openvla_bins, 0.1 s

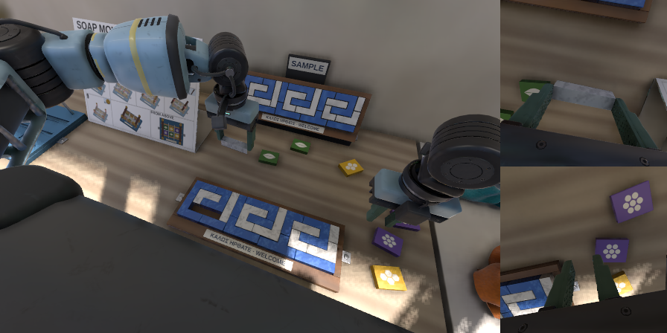R 270 106 418, 0 60 80, 94 27 -21, 25. L -39 -70 533, 1 59 81, -90 -34 26, 78. Base. Head 21 53. Camera 1331, 0 -60 -80

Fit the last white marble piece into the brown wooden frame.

128 128 128 128 128 128 59 120 144 116 128 126 125 158 128 128 128 128 128
